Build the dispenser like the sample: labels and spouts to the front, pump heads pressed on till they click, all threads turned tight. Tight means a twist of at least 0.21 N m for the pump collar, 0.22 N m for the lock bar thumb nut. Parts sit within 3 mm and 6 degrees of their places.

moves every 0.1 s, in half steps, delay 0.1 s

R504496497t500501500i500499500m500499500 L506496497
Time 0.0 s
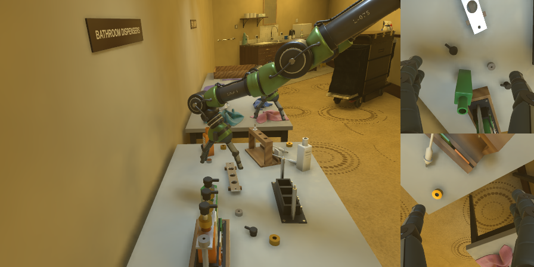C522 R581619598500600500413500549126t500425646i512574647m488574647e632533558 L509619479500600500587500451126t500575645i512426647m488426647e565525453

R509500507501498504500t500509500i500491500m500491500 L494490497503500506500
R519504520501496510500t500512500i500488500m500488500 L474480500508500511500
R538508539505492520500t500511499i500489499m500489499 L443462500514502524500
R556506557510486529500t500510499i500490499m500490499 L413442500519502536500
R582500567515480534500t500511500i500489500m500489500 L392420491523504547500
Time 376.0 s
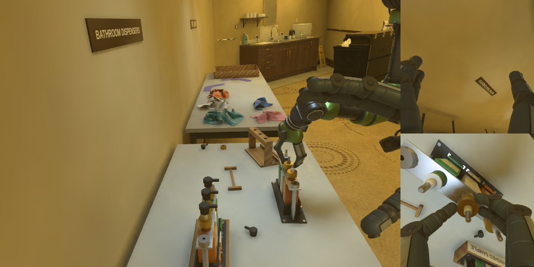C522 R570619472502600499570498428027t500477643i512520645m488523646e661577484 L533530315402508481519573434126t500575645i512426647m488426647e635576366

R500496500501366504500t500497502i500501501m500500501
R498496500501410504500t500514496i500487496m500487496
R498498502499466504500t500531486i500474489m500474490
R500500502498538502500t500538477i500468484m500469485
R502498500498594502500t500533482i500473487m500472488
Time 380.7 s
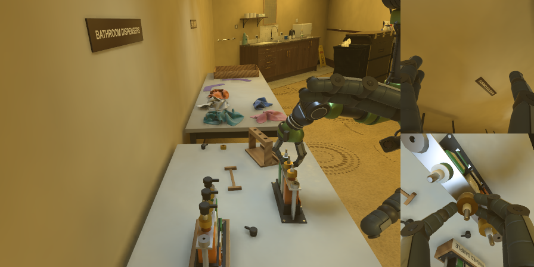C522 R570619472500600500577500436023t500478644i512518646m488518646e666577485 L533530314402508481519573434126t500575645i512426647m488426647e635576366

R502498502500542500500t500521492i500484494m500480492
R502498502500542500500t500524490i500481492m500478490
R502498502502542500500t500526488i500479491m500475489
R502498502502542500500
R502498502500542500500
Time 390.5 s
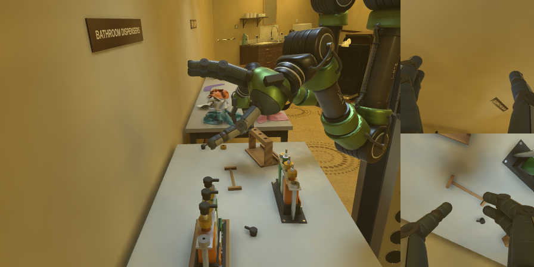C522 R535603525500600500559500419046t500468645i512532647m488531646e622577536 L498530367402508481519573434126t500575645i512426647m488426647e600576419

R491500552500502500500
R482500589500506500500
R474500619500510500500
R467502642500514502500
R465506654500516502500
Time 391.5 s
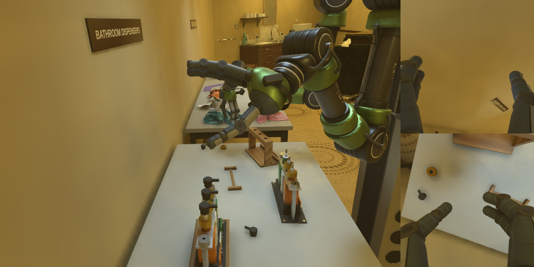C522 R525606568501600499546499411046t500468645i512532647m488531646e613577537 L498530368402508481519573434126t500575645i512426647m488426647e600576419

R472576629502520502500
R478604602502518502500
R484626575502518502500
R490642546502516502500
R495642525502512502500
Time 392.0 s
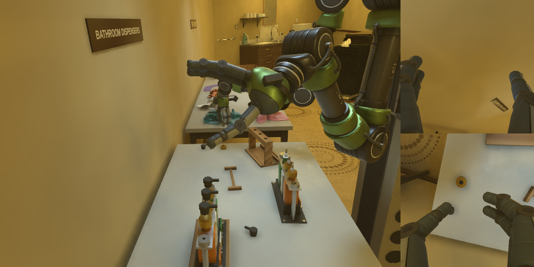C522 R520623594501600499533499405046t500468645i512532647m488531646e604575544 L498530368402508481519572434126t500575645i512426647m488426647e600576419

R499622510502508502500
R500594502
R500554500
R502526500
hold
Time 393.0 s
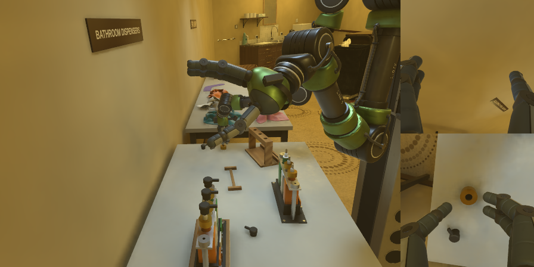C522 R519647597500600500527500404046t500468645i512532647m488531646e601574545 L498530368402508481519573434126t500575645i512426647m488426647e600576419

R501548496t500501500i500499500m500499500
R502546498t500505499i500495499m500496499
R502532500500502500500t500500501i500498501m500499501
Rt500503500i500497500m500497500
Rt500499501i500501501m500501501
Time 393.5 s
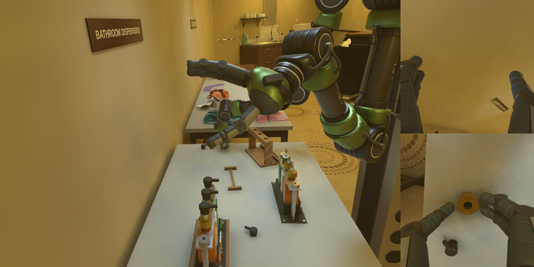C522 R519655597500600500526500404039t500472645i512528646m488528646e599574546 L498530368402508481519573434126t500575645i512426647m488426647e600576419

Rt500503500i500496500m500497500
Rt500504500i500495500m500495500
Rt500504500i500495500
Rt500504500i500495500m500495500
Rt500504500i500495500m500495500
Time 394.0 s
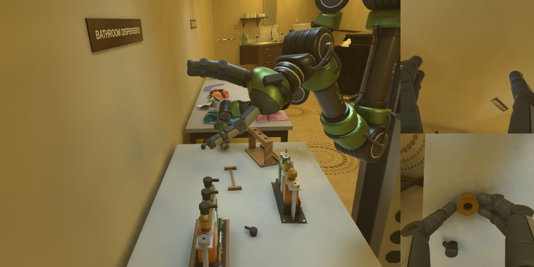C522 R519656597500600500526500403030t500476645i512523647m488523646e599574546 L498530368402508481519573434126t500575645i512426647m488426647e600576419

Rt500504500i500495500m500495500
Rt500499500i500500499m500495500
Rt500503499i500497499m500498499
Rt500508497i500494498m500496498
Rt500511497i500493498m500495498
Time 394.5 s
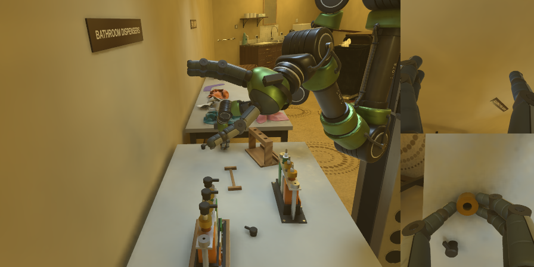C522 R519656597500600500526500403026t500477645i512521646m488519647e599574546 L498530368402508481519573434126t500575645i512426647m488426647e600576419

Rt500509497i500493498
Rm500494498
hold
hold
R502478500500498500500
R502454500500496500500
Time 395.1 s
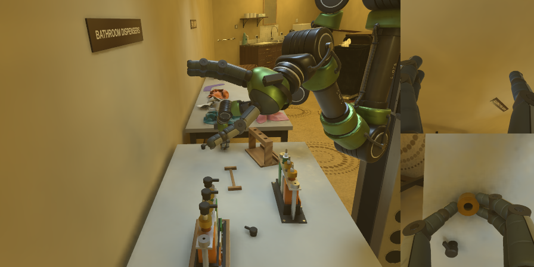C522 R519656597500600500526500403024t500479645i512521646m488520646e599574546 L498530368402508481519573434126t500575645i512426647m488426647e600576419

R500416498500488500500
R497388494500482500500
R492368483500474500500
R488358471500468500500t500509498i500491498m500493498
R487360449500462500500t500510497i500490497m500492497
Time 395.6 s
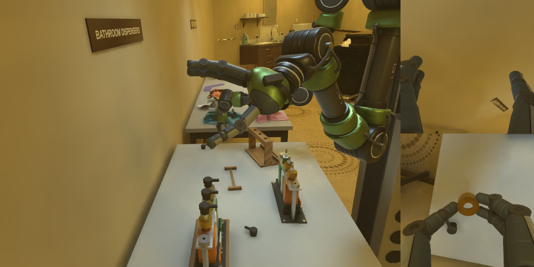C522 R518639596500600500534500406024t500479645i512521646m488520646e603575544 L498530368402508481519573434126t500575645i512426647m488426647e600576419

R490368431500458500500t500511496i500489497m500491497
R497384408500454500500
R506400388498450500500
R521418374498446498500
R530432367498444498500
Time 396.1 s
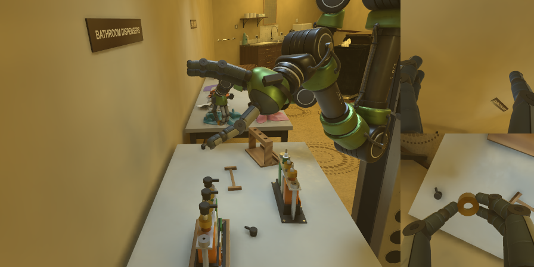C522 R516613581500600501560501420024t500479644i512520647m488519646e607576541 L498530368402508481519573434126t500575645i512426647m488426647e600576419

R541446361498442500500
R549456360498442500500
R557462361498442500500
R561468362498444500500
R568474363498450500500
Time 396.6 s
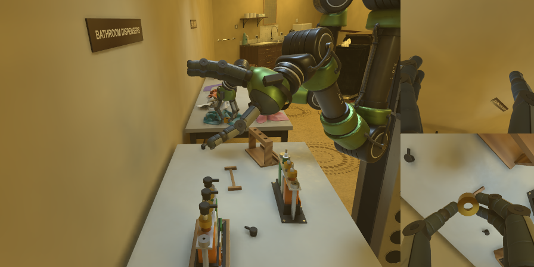C522 R523602553500600501587500451024t500479644i512520647m488519646e619577536 L498530368402508481519573434126t500575645i512426647m488426647e600576419

R572478365498454498500
R576482366498456498500
R581484370498454498500
R587488371498452500500
R591490374498450500500
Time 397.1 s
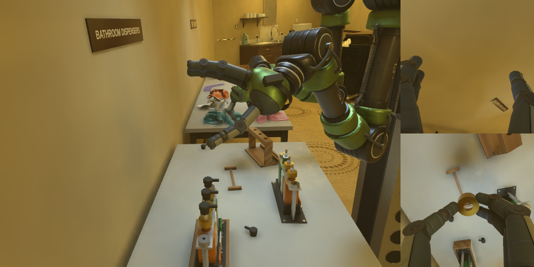C522 R537597525500600501599500483024t500479644i512520647m488519646e631577537 L498530368402508481519573434126t500575645i512426647m488426647e600576419

R596494377498448500500
R600500381498446498500
R605508386498446498500
R606516394498448498500
R597530414498458498500
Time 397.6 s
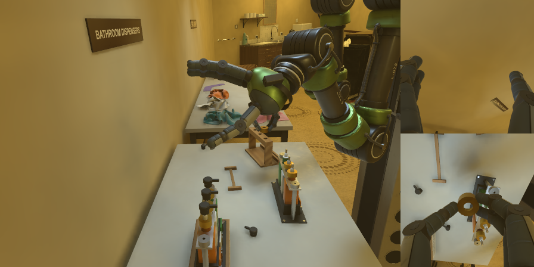C522 R555596499499600501598500520024t500479644i512520647m488519646e638575546 L498530368402508481519573434126t500575645i512426647m488426647e600576419

R582540434498470498500
R555550460498482498500
R533550479
R515536492
R508520497
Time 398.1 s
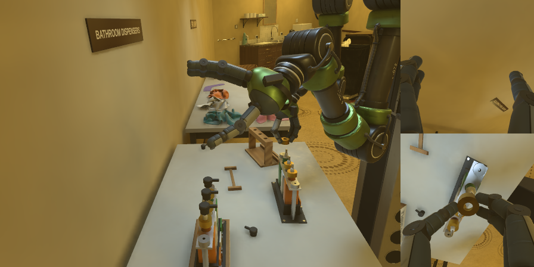C522 R570603486500600500591500541024t500479644i512520647m488519646e639573556 L498530368402508481519573434126t500575645i512426647m488426647e600576419

hold
hold
hold
R502500502
R503504504502498500500
R505508503506498499500
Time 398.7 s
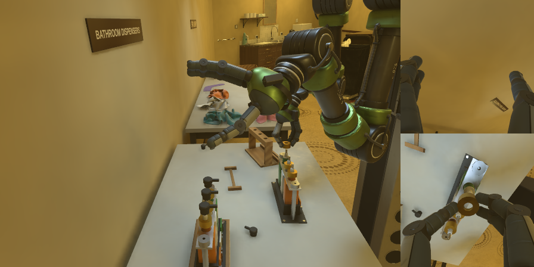C522 R570606485500600500591500541024t500479644i512520647m488519646e640573557 L498530368402508481519573434126t500575645i512426647m488426647e600576419

R506512503508500497500
R504512501
R504514501
R502514502502500500500
R504514501
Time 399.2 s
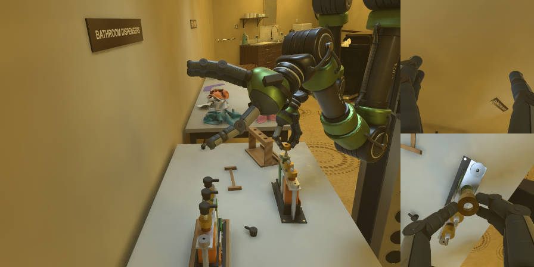C522 R571608486502600503591497541024t500479644i512520647m488519646e639573556 L498530368402508481519573434126t500575645i512426647m488426647e600576419

R502514502
R502514502
R502514502
R502514502
R502514500
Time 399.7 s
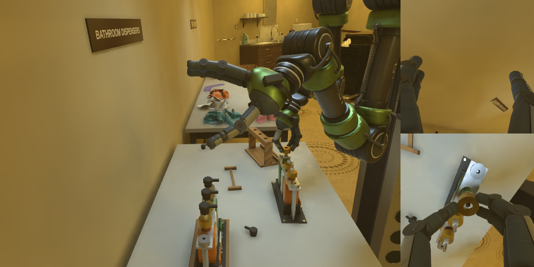C522 R571611486502600504591497541024t500479644i512520647m488519646e639573557 L498530368402508481519573434126t500575645i512426647m488426647e600576419

R502514500
R502514500
R502514502
R502514502
R502514502
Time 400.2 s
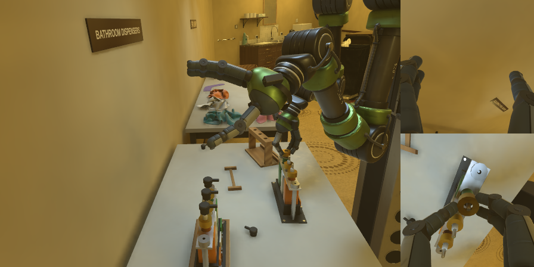C522 R571615486502600504591497541024t500479644i512520647m488519646e639573557 L498530368402508481519573434126t500575645i512426647m488426647e600576419

R502514500
R502514500
R502514502
R502514502
R502512502
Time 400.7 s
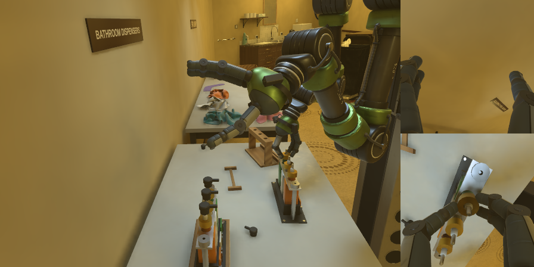C522 R571618486502600504591497541024t500479644i512520647m488519646e640573557 L498530368402508481519573434126t500575645i512426647m488426647e600576419

hold
R502498502
hold
hold
hold
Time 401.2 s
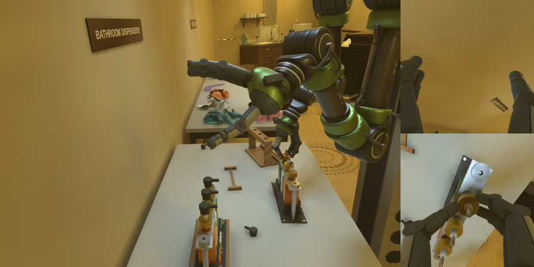C522 R571618486502600504591497541024t500479644i512520647m488519646e640573558 L498530368402508481519573434126t500575645i512426647m488426647e600576419

hold
Rt500510497i500489496m500491497
R502500502500506500500t500509498i500490496
R502500502500530500500t500507499i500491497m500493498
R502500502500558500500t500507499i500492498m500494499
R502500502500578500500t500506499i500493498m500495499
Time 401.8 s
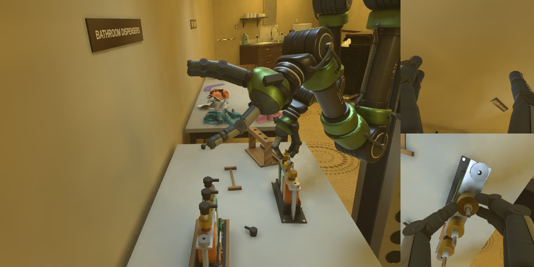C522 R571618486502600504594497534024t500478645i512520646m488519646e639573557 L498530368402508481519573434126t500575645i512426647m488426647e600576419

R500500502500586500500t500505499i500495498m500497499
R500500502500588500500t500504499i500496499m500498499
R500500502500588500500t500503499i500497499m500499499
R502500502500588500500t500502500i500498500m500499500
R502500502500588500500
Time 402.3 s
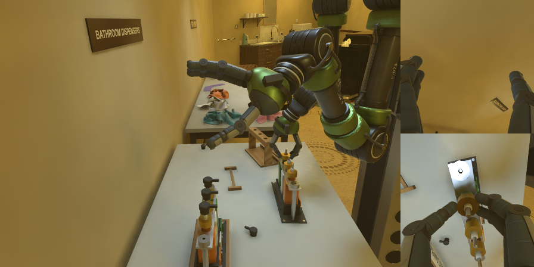C522 R571618486504600501597496474025t500477645i512520646m488520646e634575553 L498530368402508481519573434126t500575645i512426647m488426647e600576419

R502500502500588500500t500503499i500498499m500498499
R502500502500582502500t500503499i500499499m500498499
R502498502501558506500t500501500i500499500m500499500
R504498499501522510500t500499500i500501500m500501500
R504498499501468508500t500497500i500502500m500502500
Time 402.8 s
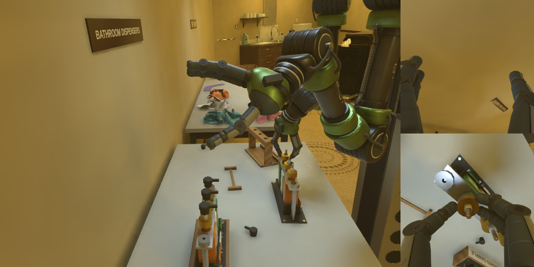C522 R571618486502600499569498428027t500477646i512520646m488521646e629576545 L498530368402508481519573434126t500575645i512426647m488426647e600576419

R502500500501420504500t500496500i500504500m500503500
R502498502500390502500t500496500i500504500m500504500
R502500502500378502500t500498500i500504500
R502498502498376502500i500503500
R502498500498374502500m500502500
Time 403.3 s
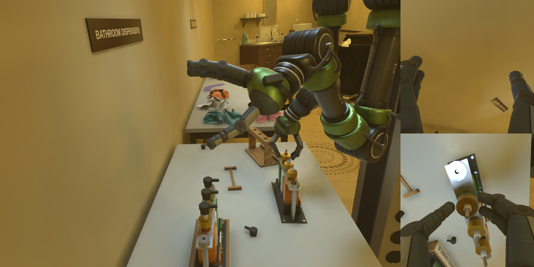C522 R571618486500600500598500479035t500472646i512525646m488525646e633575553 L498530368402508481519573434126t500575645i512426647m488426647e600576419

R502498500498374502500m500501500
R500498500498384502500t500505500i500495500m500496500
R500498500498420502500i500495500
R500498500498466502500m500496500
R502498502500530502500t500510496i500494498m500494498
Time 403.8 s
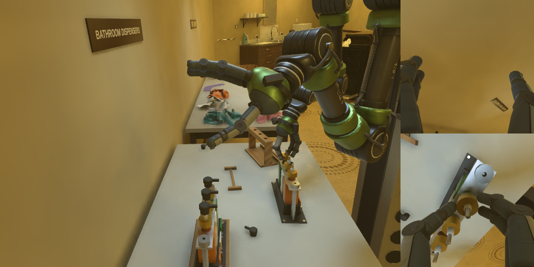C522 R571618486500600500585500553029t500476646i512522646m488523646e643572559 L498530368402508481519573434126t500575645i512426647m488426647e600576419

R502500502500582500500t500516493i500489496m500489496
R502500502500622500500t500514495i500491497m500491497
R500500502498642500500t500516494i500487496m500488497
R502498502500654502500t500519493i500485495m500486496
R502498500500654502500t500516494i500487496m500488497
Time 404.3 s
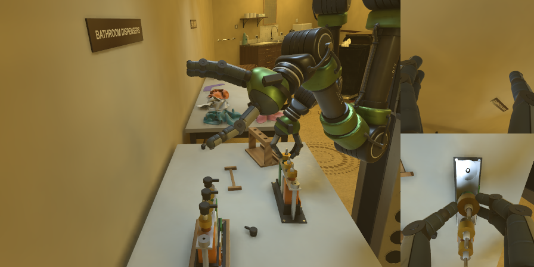C522 R571618486501600499600499492023t500479644i512520646m488520645e637573557 L498530368402508481519573434126t500575645i512426647m488426647e600576419

R502498500502618502500t500507498i500495499m500495499
R502498500502566502500t500499500i500501500m500501500
R502498502502490502500t500498500i500502500m500502500
R502498502502422500500t500497500i500503500m500503500
R502498502500376500500
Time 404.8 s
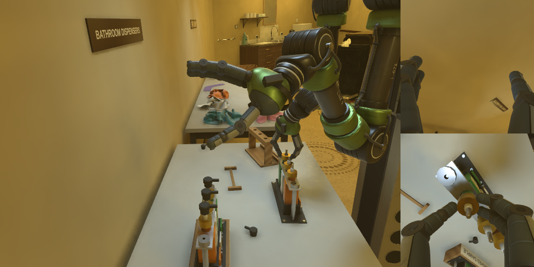C522 R571618486500600500582500443028t500477645i512522646m488521646e630576548 L498530367402508481519573434126t500575645i512426647m488426647e600576419

R502498502500354500500
R502498502498352502500
R502498500498356502500
R500498498497384505500t500502500i500498500m500498500
R498496498497430505500t500517494i500487496m500487496
